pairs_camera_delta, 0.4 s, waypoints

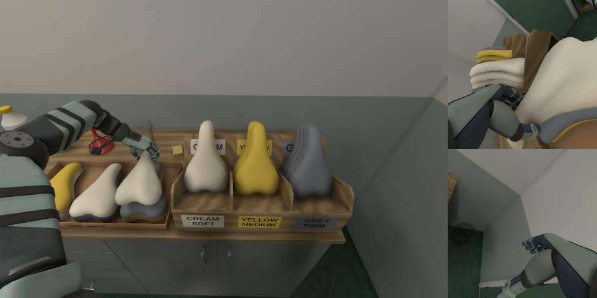R 532 78 223, 1 75 66, 74 -45 50, 81, tips 13 -10 103, 18 89 104, 3 90 105, -11 90 102. L -275 35 727, 3 67 74, -100 0 3, 44, tips 13 -11 104, 18 -68 106, 3 -66 105, -11 -64 101. Base. Head 23 41. Camera 1547, 0 -75 -66

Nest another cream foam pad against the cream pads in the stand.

R: position x=+0 y=+0 z=-1 rotation rx=+0.0 ry=-0.1 rz=+0.1 | L: position x=+20 y=-70 z=-66 rotation rx=+10.9 ry=+0.2 rz=+0.0 grip=-17 thumb thumb_x=+1 thumb_y=-20 thumb_z=-3 index index_x=+0 index_y=+12 index_z=-1 middle middle_x=+0 middle_y=+6 middle_z=-1 ring ring_x=+0 ring_y=+2 ring_z=+0 | base forward=+0 left=+0 turn_left=+0.0
